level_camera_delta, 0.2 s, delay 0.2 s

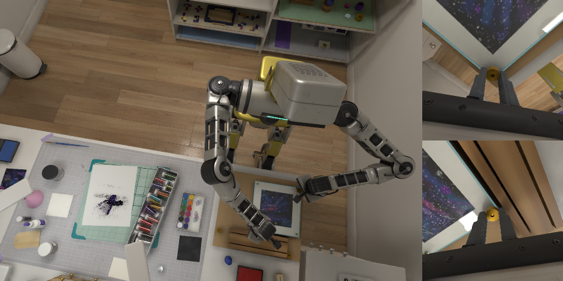R 204 1099 -52, 0 100 0, -51 -1 -86, 22. L 428 1098 108, 1 100 0, -38 0 93, 22. Base. Camera 1145, 1 95 30, 100 -1 0

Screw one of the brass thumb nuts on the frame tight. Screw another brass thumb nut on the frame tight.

R500499500500500499478 L500499500500500500478 B500500500
